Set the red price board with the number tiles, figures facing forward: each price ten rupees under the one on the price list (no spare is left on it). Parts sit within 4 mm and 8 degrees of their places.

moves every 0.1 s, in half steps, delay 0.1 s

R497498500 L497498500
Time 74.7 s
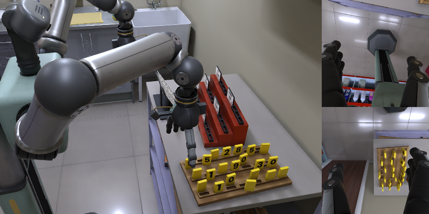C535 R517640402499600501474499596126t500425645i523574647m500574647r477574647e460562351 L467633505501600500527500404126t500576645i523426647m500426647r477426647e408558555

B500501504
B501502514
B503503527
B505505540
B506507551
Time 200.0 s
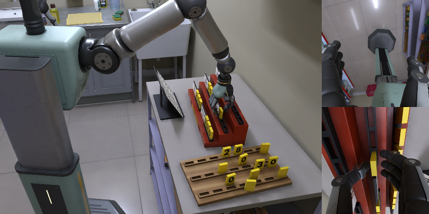C535 R569692516501600500400501491020t500481645i523518647m500518647r477518647e525562484 L362614571500600500600500491126t500576645i523426647m500426647r477426647e295540533

hold
R498482496
R500464492500496500500
R503450479500480500500
R507446463500460500500
R511454447499444501500
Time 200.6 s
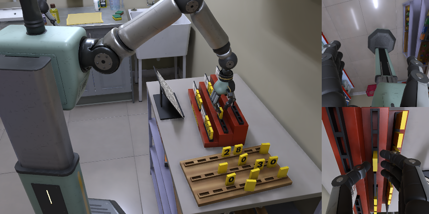C535 R570684513501600500402501480020t500481645i523518647m500518647r477518647e522558483 L362614571500600500600500491126t500576645i523426647m500426647r477426647e295540533

R515470437499436501500
R519482430501432501500
R520492429501430501500
R520504429500430500500
R517512429499430499500
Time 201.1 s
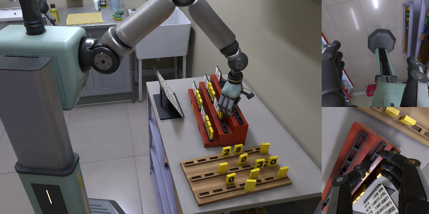C535 R576679493500600501438501422020t500481645i523518647m500518647r477518647e517552483 L362614571500600500600500491126t500576645i523426647m500426647r477426647e295540533

R517522431499432499500
R516530436500432500500
R515536437500430500500
R515540440499432499500
R514542447499434499500
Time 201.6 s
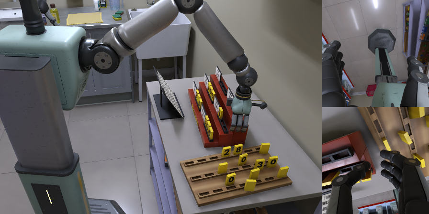C535 R581688476500600500498500400020t500481645i523518647m500518647r477518647e523560484 L362614571500600500600500491126t500576645i523426647m500426647r477426647e295540533

R508544459500442500500
R503540473500464500500
R501530487499486499500
R500514494
hold
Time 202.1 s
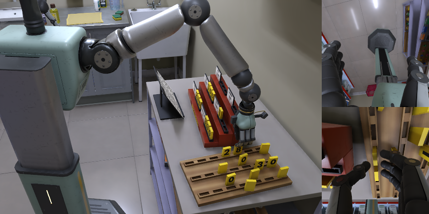C535 R582697470500600500527500404020t500481645i523518647m500518647r477518647e528568485 L362614571500600500600500491126t500576645i523426647m500426647r477426647e295540533

hold
hold
R496516499
R496532499
R497536500
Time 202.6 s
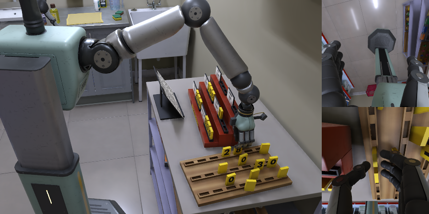C535 R582701470500600500526500404020t500481645i523518647m500518647r477518647e529571484 L362614571500600500600500491126t500576645i523426647m500426647r477426647e295540533

R500530500501500499500
R499516499
R497504497
hold
hold
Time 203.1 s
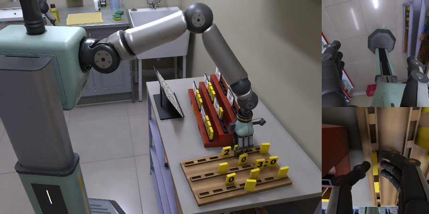C535 R582706470501600500526500404020t500481645i523518647m500518647r477518647e531574484 L362614571500600500600500491126t500576645i523426647m500426647r477426647e295540533

Rt500504500m500491500
hold
Rt500504500m500491500
hold
hold
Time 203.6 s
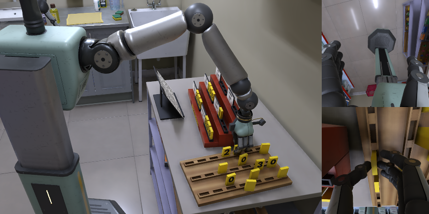C535 R582706470501600500526500404008t500484645i523518647m500510647r477518647e531574484 L362614571500600500600500491126t500576645i523426647m500426647r477426647e295540533

Rt500502500m500496499
Rt500504499m500494498
Rm500493498
Rt500505498m500492497
Rt500506498m500492497
Rt500506497m500491496
